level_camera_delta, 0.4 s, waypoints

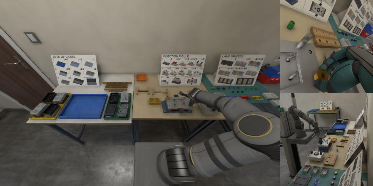R 387 578 410, 1 100 -1, 80 0 60, 20, tips 14 23 104, 21 56 105, 6 56 105. Base. Head 0 48. Camera 675, 0 74 67, 100 0 0

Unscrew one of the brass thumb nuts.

R501500500500397501485t502519494i498491497m500492497 B500500500 E501501
